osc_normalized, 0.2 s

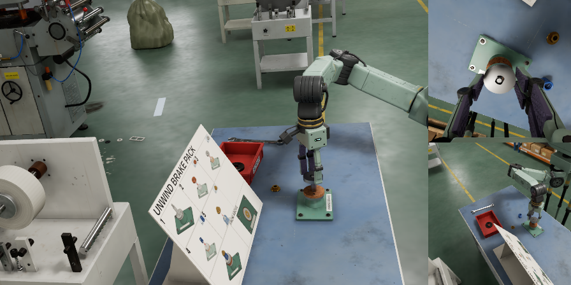R 599 218 111, 0 0 -100, 51 -86 0, 53. Base. Camera 452 1423 830, 29 -85 -44, -96 -26 -13

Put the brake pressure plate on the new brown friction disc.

[0.001, 0.001, -0.028, 0.000, 0.000, 0.000, 0.25, 0.000, 0.000, 0.000]
